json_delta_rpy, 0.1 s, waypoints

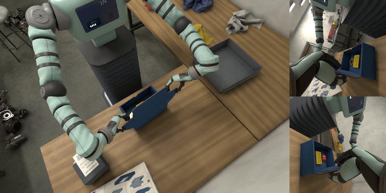R 539 -156 1014, 11 44 -89, -65 71 27, 30, tips 13 19 104, 17 61 105, 3 63 105. L 519 125 1014, 18 -42 -89, 55 79 -27, 29, tips 13 -20 104, 18 -60 105, 4 -62 105. Base. Camera 791 -159 1710, -41 19 -89, 53 84 -6

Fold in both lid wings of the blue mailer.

{"right": {"position": {"x": -7.2, "y": -0.2, "z": 0.0}, "rotation": {"roll": -0.2, "pitch": -0.5, "yaw": -7.6}, "grip": 0.26, "thumb": {"thumb_x": -0.1, "thumb_y": 3.9, "thumb_z": 0.1}, "index": {"index_x": 0.0, "index_y": -5.0, "index_z": 0.0}, "middle": {"middle_x": 0.0, "middle_y": -6.2, "middle_z": 0.2}}, "left": {"position": {"x": -8.3, "y": -1.9, "z": 0.0}, "rotation": {"roll": -0.2, "pitch": -0.6, "yaw": 8.0}, "grip": 0.26, "thumb": {"thumb_x": -0.1, "thumb_y": -2.2, "thumb_z": 0.0}, "index": {"index_x": 0.0, "index_y": 4.1, "index_z": 0.0}, "middle": {"middle_x": 0.0, "middle_y": 5.9, "middle_z": -0.1}}, "base": {"forward": 0.1, "left": -0.1, "turn_left": 0.0}}
